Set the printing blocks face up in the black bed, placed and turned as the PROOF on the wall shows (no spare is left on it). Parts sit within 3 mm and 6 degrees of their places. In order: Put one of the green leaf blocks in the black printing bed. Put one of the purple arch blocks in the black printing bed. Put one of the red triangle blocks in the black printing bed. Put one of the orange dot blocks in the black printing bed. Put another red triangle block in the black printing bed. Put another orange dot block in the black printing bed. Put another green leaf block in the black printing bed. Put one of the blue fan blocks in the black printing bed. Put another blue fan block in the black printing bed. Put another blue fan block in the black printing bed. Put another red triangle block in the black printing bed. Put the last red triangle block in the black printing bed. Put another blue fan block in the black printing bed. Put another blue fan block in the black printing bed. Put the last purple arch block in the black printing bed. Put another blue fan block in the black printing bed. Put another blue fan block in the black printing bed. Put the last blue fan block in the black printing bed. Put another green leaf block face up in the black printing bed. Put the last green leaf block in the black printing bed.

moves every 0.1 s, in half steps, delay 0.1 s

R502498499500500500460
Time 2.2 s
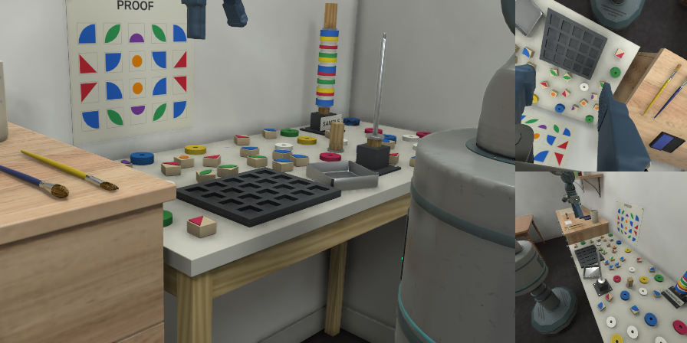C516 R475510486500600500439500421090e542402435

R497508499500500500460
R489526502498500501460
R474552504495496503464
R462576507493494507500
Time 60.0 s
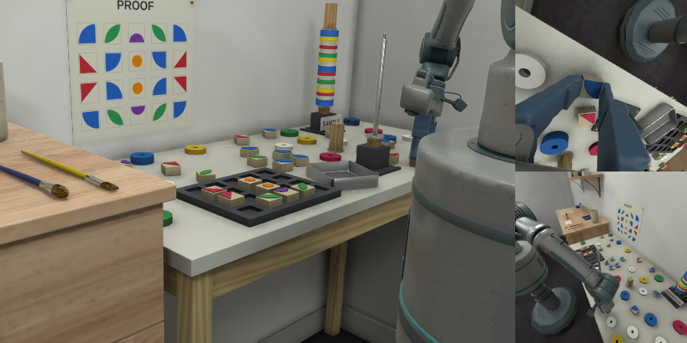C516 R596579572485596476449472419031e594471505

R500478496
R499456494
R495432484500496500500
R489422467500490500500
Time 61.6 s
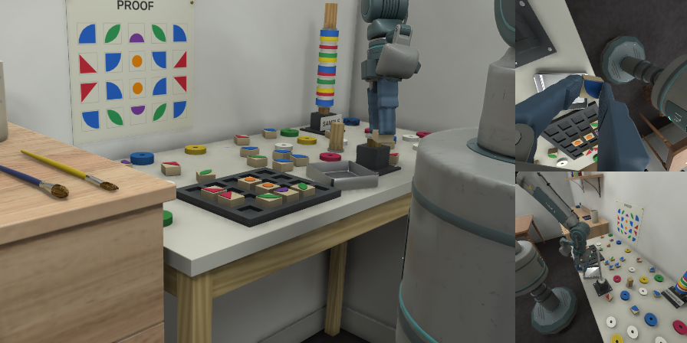C516 R560557526507596472520472406031e567424482

R398516459498462501500
R396518460498462501500
R398520459501462502500
R399522461501462502500
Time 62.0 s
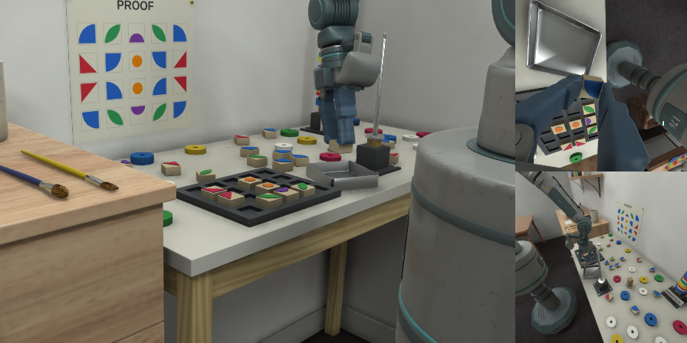C516 R539561518515596475545471416031e551426479

R403526463501462502500
R407532467498464501500
R431534474498472501500
R456532482501482502500
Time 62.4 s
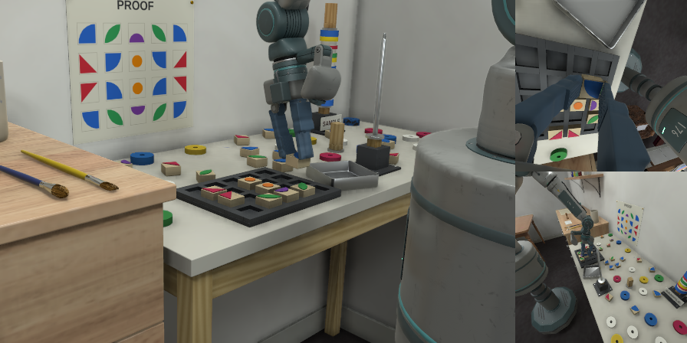C516 R521567512520595478563470428031e540429476

R481518493
R495504496501498502500
hold
R501498497
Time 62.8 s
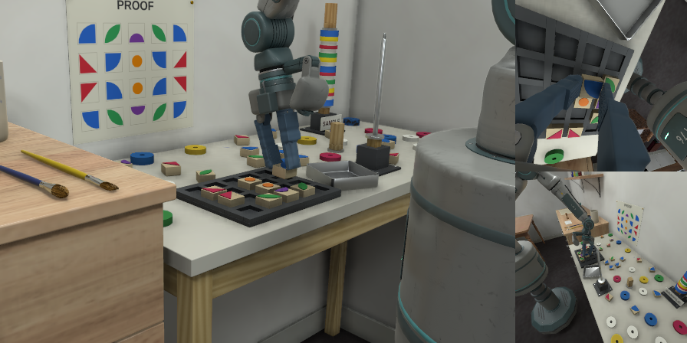C516 R518570511521596480567471432031e535433476

R499500498
R499512498500502500500
R501526497
R501530497500502500500
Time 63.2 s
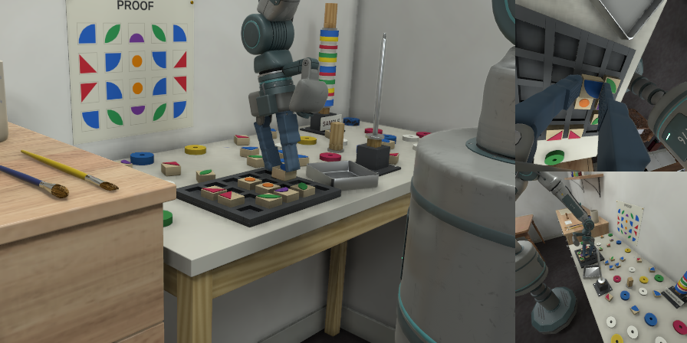C516 R517572511520596479567471431031e535434477

R501524497
R501516497
R500512500
R500506500
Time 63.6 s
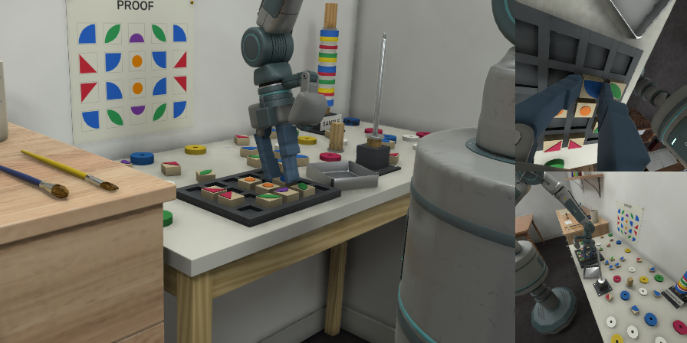C516 R518577511520596479566471431031e533438479

hold
hold
R499498498503500501510
R499498498503500501506
hold
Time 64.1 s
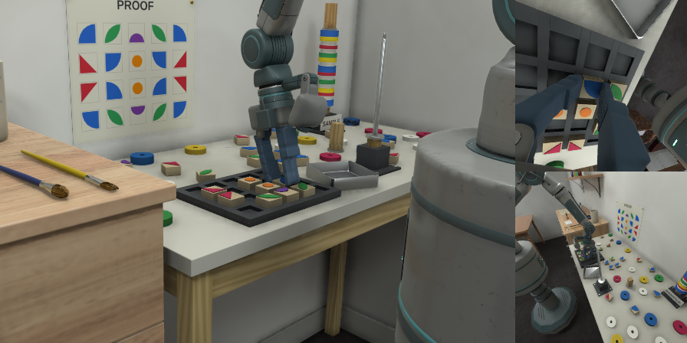C516 R518578511520596480566471431031e533438479

hold
R499488498
R499468498
R498446501500500500505
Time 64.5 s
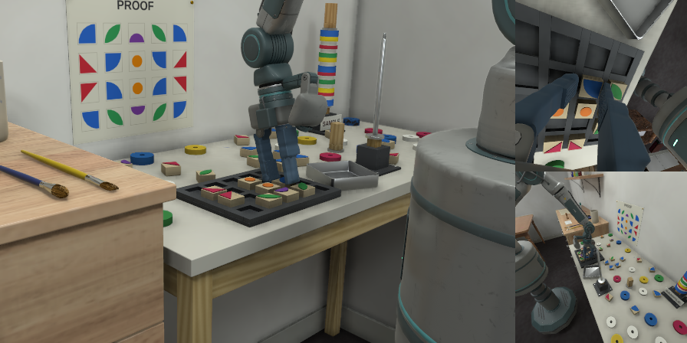C516 R517577511520596480566472431037e533438479

R495432503
R483438515
R464454534
R457478540
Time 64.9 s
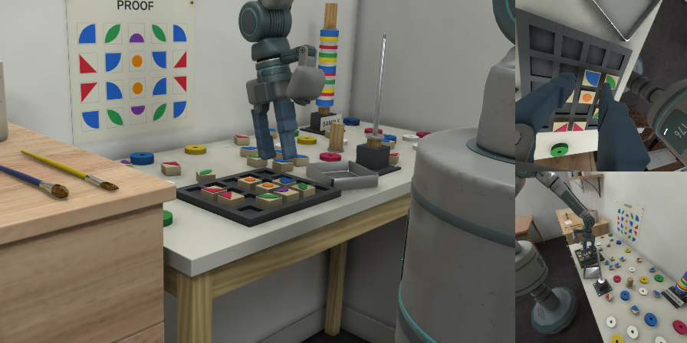C516 R514564515520596480567472431042e535431475

R464498534
R480506517
hold
R499498498
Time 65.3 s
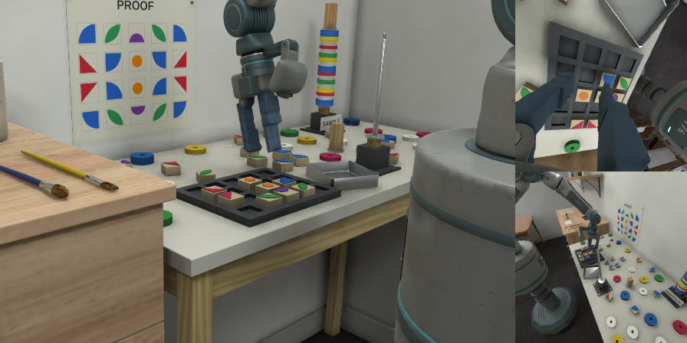C516 R509564520521596480566471431042e533436477

hold
hold
B501497500
B503490500
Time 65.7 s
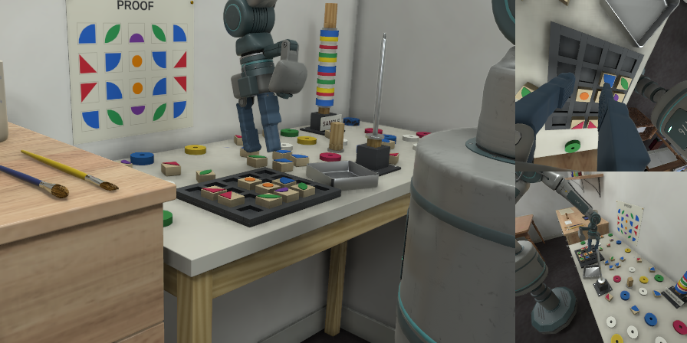C516 R509564520520596480566471431042e533436477

B505479500
B508467500
B511456501
B513448501
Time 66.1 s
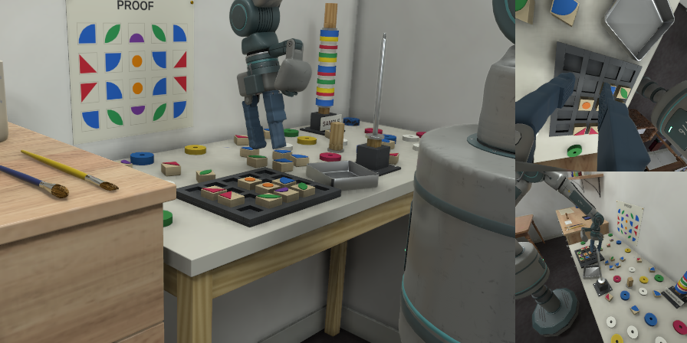C516 R513564532521596480566471431042e538436489

B515441501
B516436500
B517433500
B517432500
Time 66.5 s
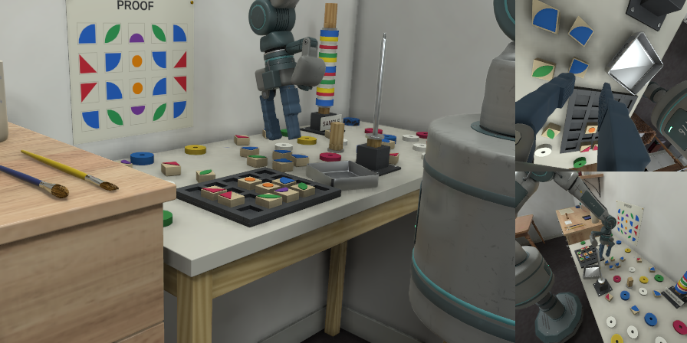C516 R524564556520596480567471431042e548436513

B517433501
B516437501
B514443500
B512451500
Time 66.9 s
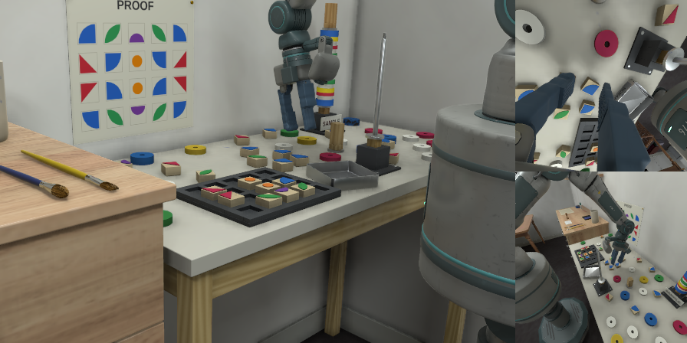C516 R533564578520596480567471431042e556436532

B510460500
B508471500
B505482500
hold
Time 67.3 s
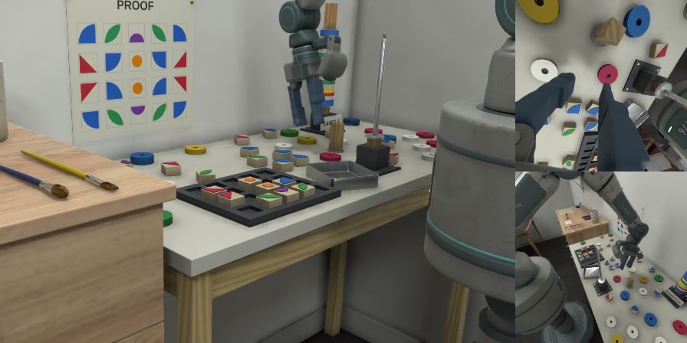C516 R539564593520596480567471431042e563435550

hold
hold
hold
hold
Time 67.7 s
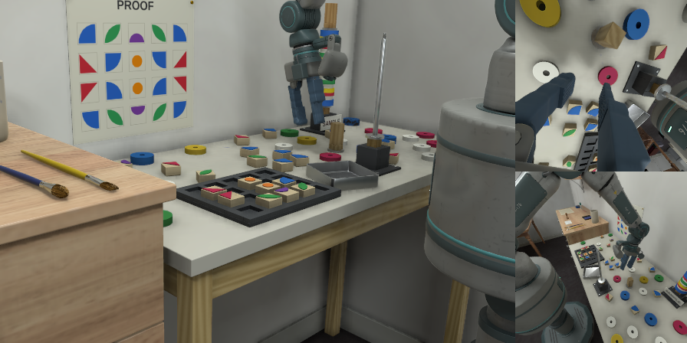C516 R539564593520596480567471431042e564436550

hold
hold
R513484502
R529470508500504500500
R555458518500512500500
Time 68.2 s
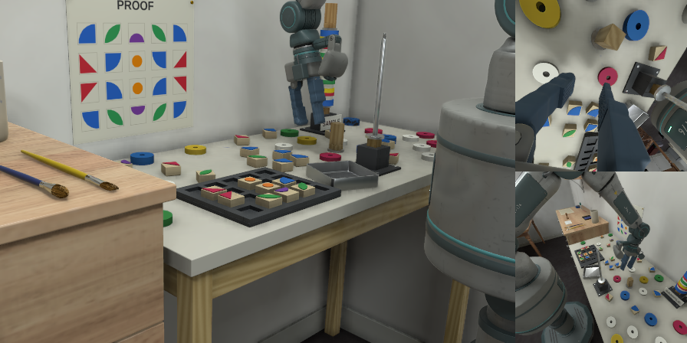C516 R540563593521596480567471431042e564435550

R576456524500520500500
R589466535500524500500
R592482542500524500500
R594506546
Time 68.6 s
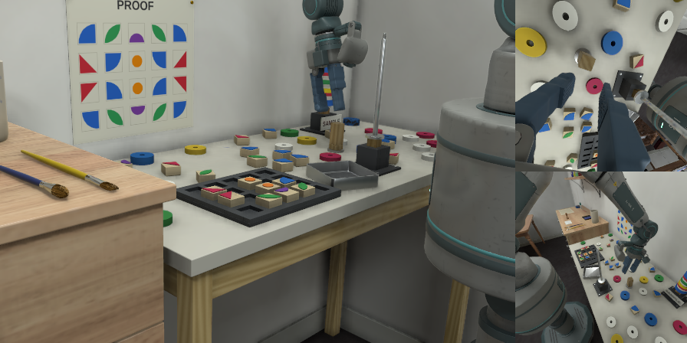C516 R554556598517596478558472424042e574429551

R594522546
R593532544502490499500
R592534542502478499500
R588540540502474499500
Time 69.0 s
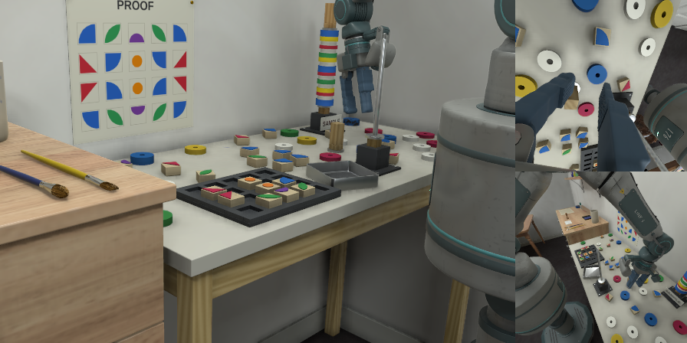C516 R575560610517596477557472423042e586434560

R579548534502476499500
R557548524502482499500
R531540512
R512522504502496499500
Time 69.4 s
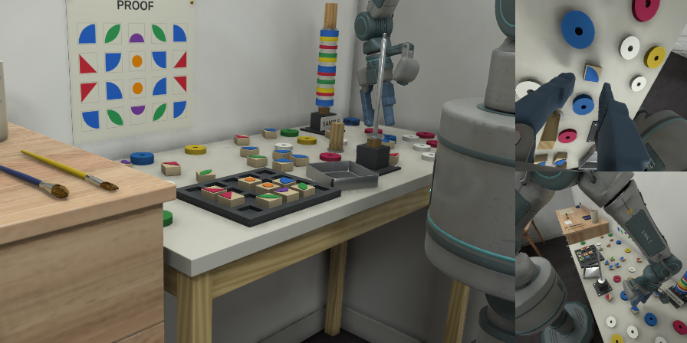C516 R589569616520596479567471431042e591439565

hold
hold
hold
R503512493
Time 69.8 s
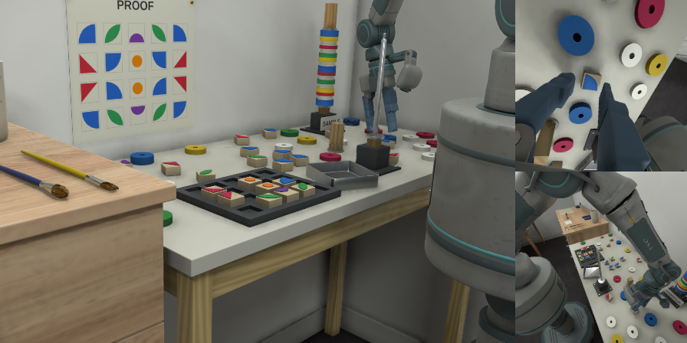C516 R590572617520596480568471432042e592441566

R506524491499498498500
R508530490
R505524492
R505518492
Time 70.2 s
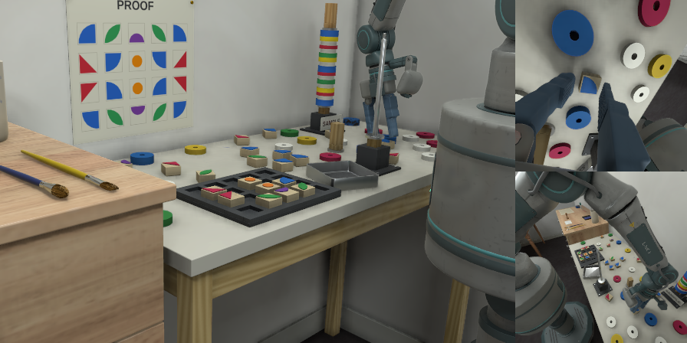C516 R591576616521596480568471433042e591444567

R504508495
hold
R501498497
R499498498500500500460
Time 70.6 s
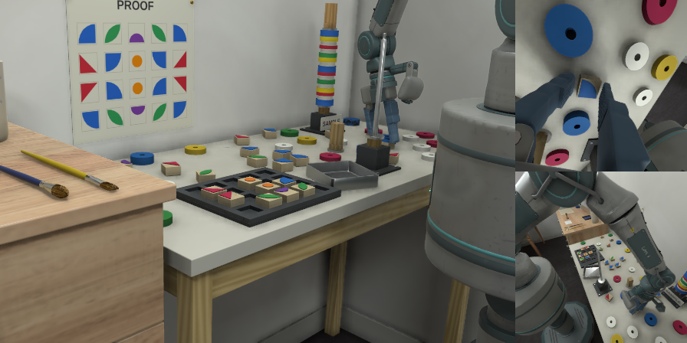C516 R592579615521596480568471433042e591445568

R499498498500500500460
R499496498501500502460
hold
R501494497
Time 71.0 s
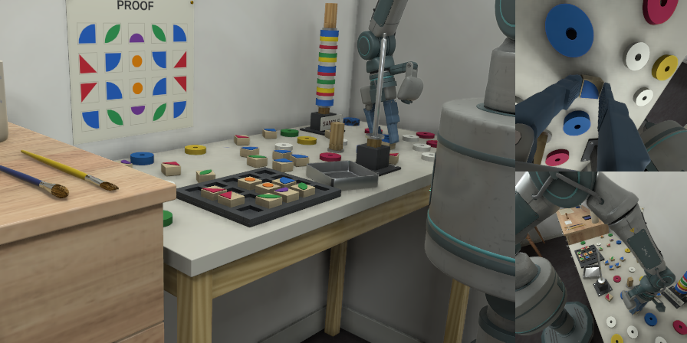C516 R592579615521596480568471433031e591446568

R501476497
R498456497
R487434489
R471424480499496498500
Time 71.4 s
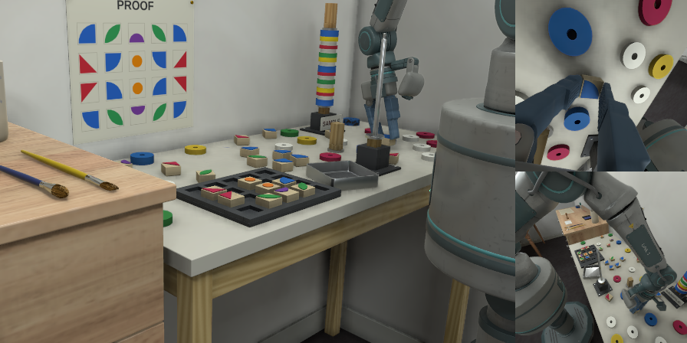C516 R592574615521596480568471433031e592440565

R450424467499490498500
R429432457500484500500
R417442448500478500500
R411448447500472500500
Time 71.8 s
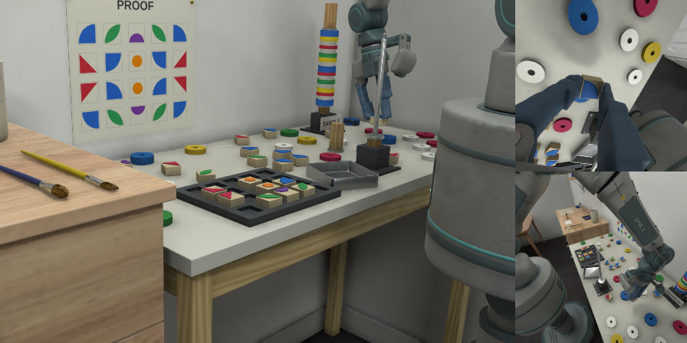C516 R582561610522596482572471437031e587431558

R412454444498470501500
R412458441498468501500
R414462436498468501500
R416466432498470501500
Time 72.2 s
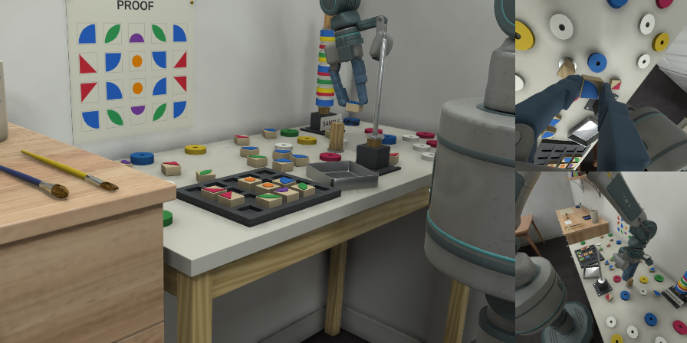C516 R562551597526596488585471456031e575422544

R423476420498476501500
R434488411498484501500
R447500401
R459512394
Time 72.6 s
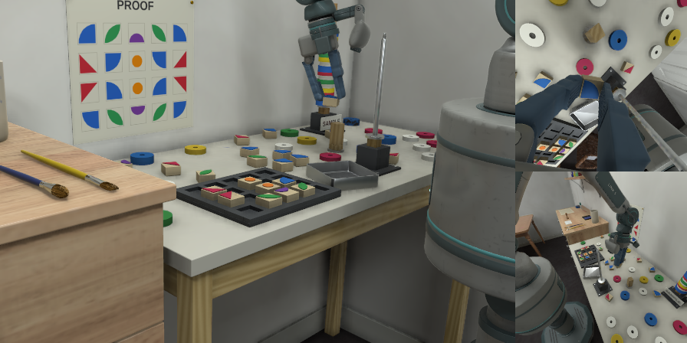C516 R546547581528596492591471470031e568417533

R470520389500508500500
R479524389500516500500
R482526389498524501500
R483526388498530501500
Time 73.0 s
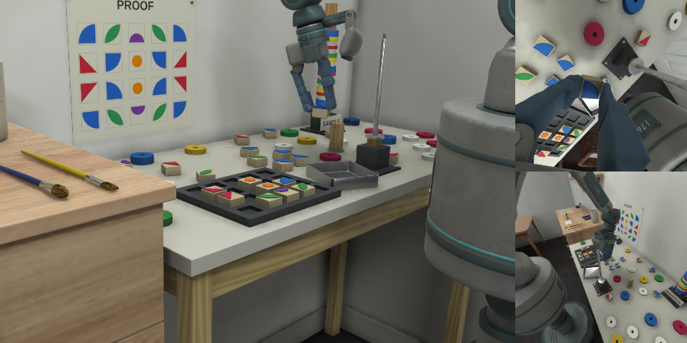C516 R540552558528596490589471464031e563414525

R485528387498534501500
R488530388498536501500
R488532388498534501500
R487534391498532501500
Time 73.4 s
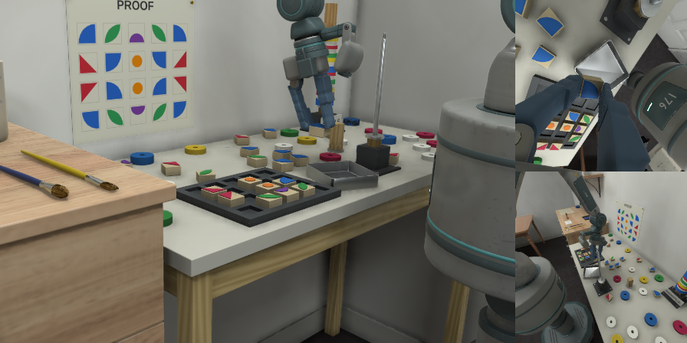C516 R537557539525596485580471447031e559414519

R489538394498526501500
R490542403498520501500
R492542425499512503500
R497536453
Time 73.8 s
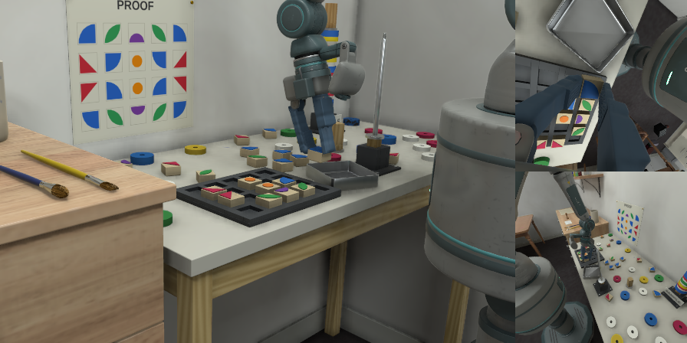C516 R534566515522596481568471433031e549417511

R501522478
R501506495498502501500
R500498500
hold
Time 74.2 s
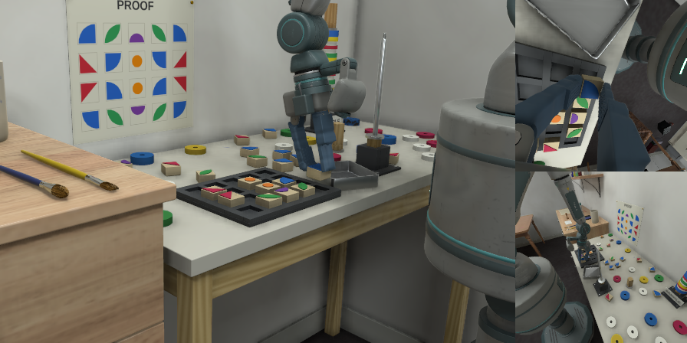C516 R534571511521596480567471432031e547419511

hold
hold
R503498501
R504498502
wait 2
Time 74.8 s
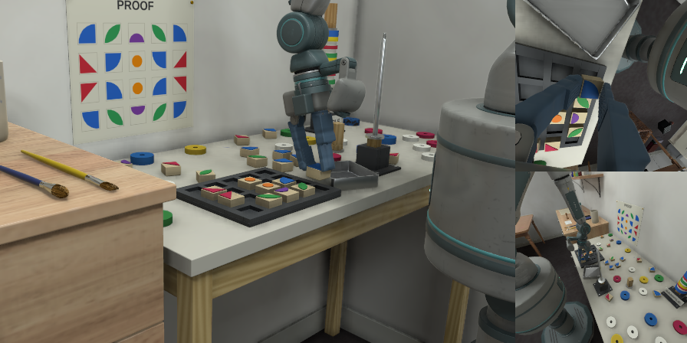C516 R533571511520596479567471432031e547419511

R502498499
hold
R502506499
R502520499500504500500
R503528501
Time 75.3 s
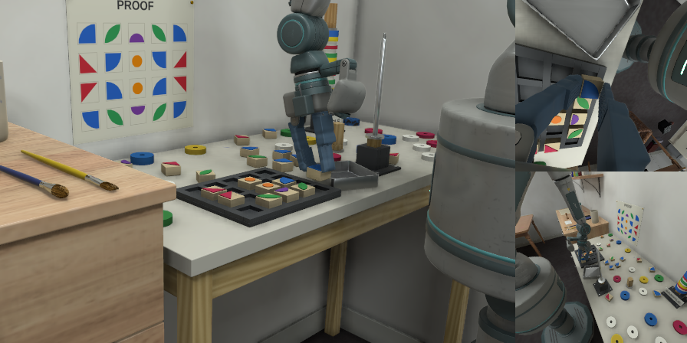C516 R534572511520596479567471431031e546421512

R501528502
R502520499
R502514499
R502508499
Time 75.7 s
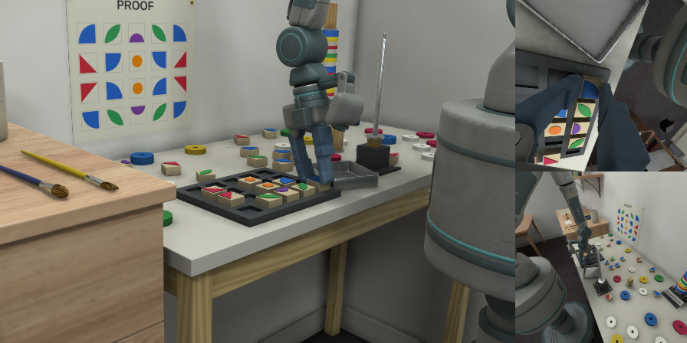C516 R534578511520596479566471431031e543425513

hold
hold
hold
R503498501500500500510
R503498501500500500506
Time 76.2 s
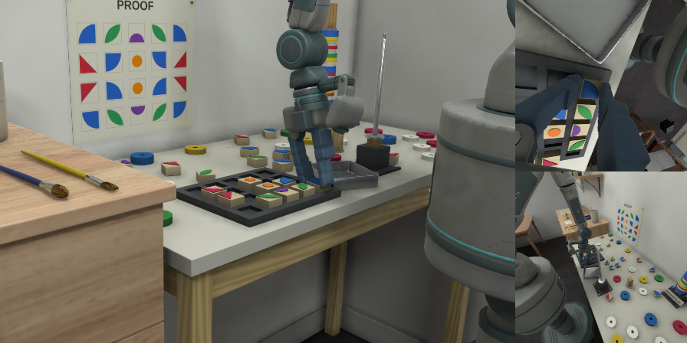C516 R534578511520596479566471431032e542425514

hold
hold
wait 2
R500488500
R500470500
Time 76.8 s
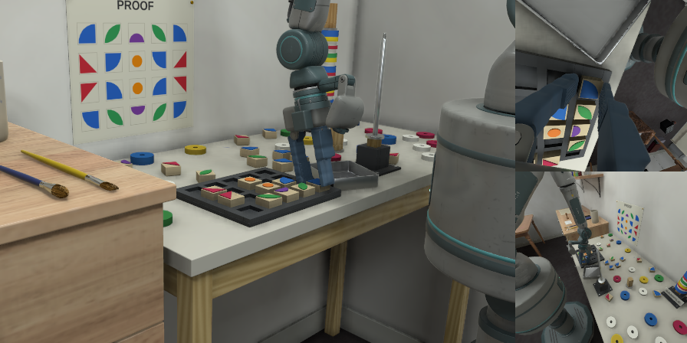C516 R534578511520596479566471431037e542425514

R501452502500500500505
R500444504
R491450524
R477462551500498500500
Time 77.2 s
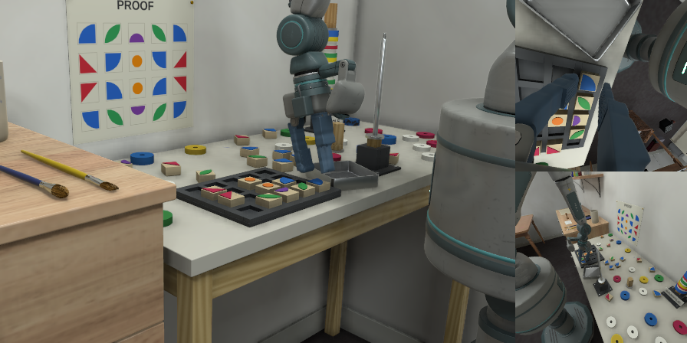C516 R533569512520596479566471431042e549418511

R465474577500494500500
R459482593500492500500
R456490600500492500500
R457494602500492500500
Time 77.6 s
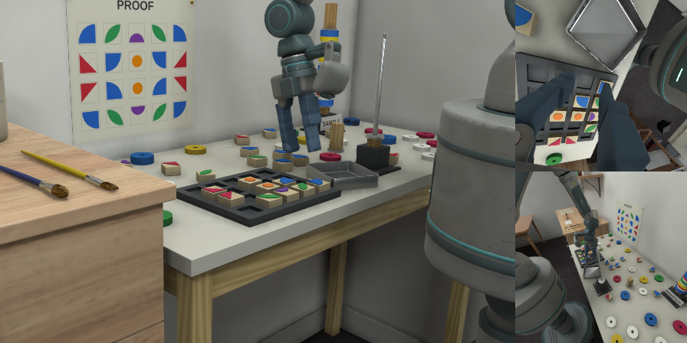C516 R526564528521596479569471433042e550420519

R457496602503492501500
R456496600503492501500
R456500600502492499500
R456502600500492500500
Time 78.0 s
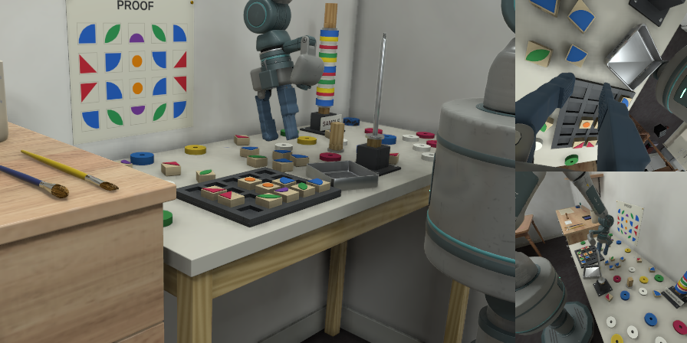C516 R518563547522596481572471437042e549426525

R456506600501492502500
R456506600501492502500
R456514597503492501500
R457522594503492501500
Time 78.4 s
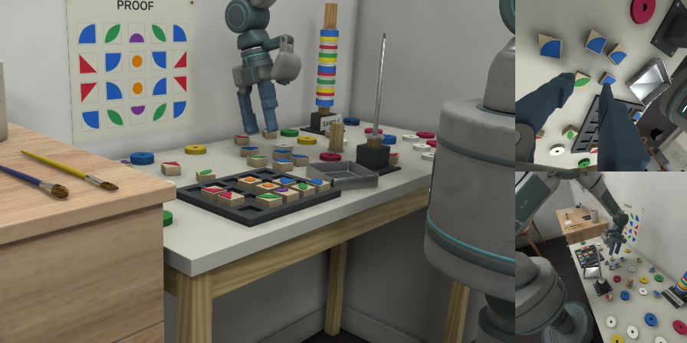C516 R507564570524595481576470442042e544441537

R464530576503492501500
R478536549
R492530521
R499514505
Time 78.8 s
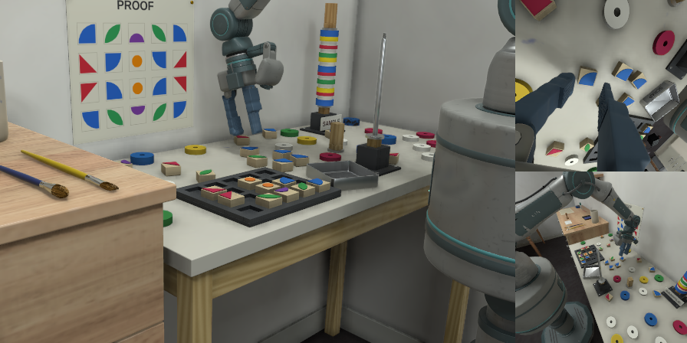C516 R501570584525595483578470445042e542453543

hold
R501498497501498502500
hold
hold
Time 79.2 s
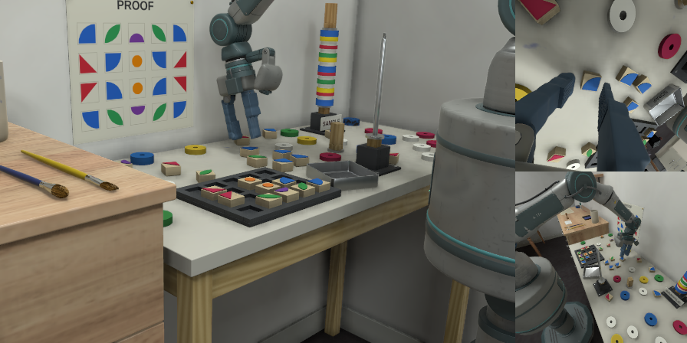C516 R501572585524596484578471445042e541455543

R504510495
R507524493
R509530492
R507526493
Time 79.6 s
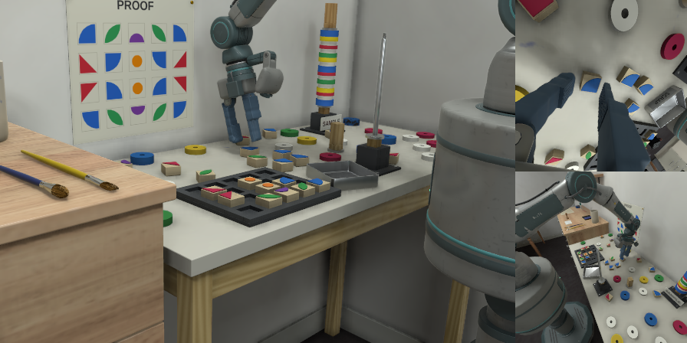C516 R501576584524596484578471445042e541456544

R506516494
R504508495
hold
hold
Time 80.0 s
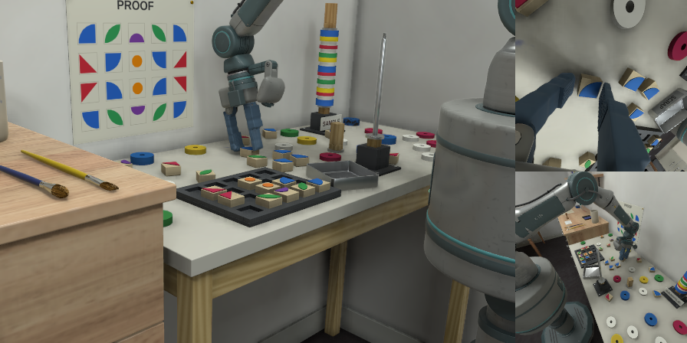C516 R502579584524596484578471445042e541457544

R502498499500500500460
R502498499500500500460
R502498499500500500460
R501496497500500500467
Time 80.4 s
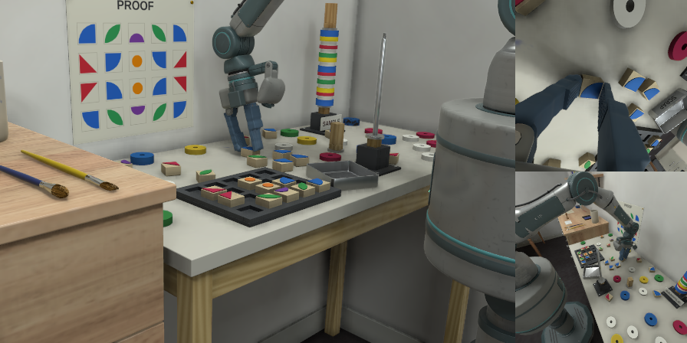C516 R502579584524596484578471445032e541457544

R501494497
R501476497
R501456497
R501434486
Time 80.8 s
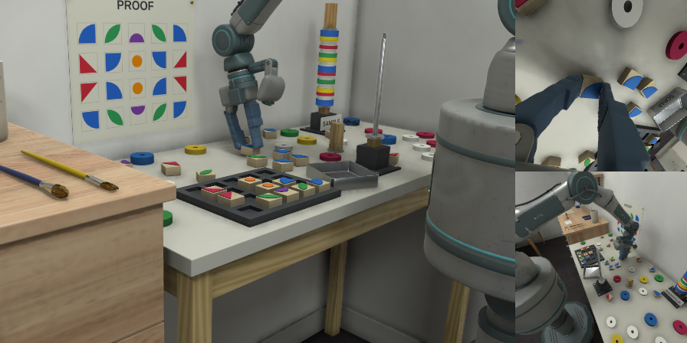C516 R502575583524596484578471445031e541454543

R501430467500502500500
R500440434500504500500
R501458406500506500500
R499476388499506498500
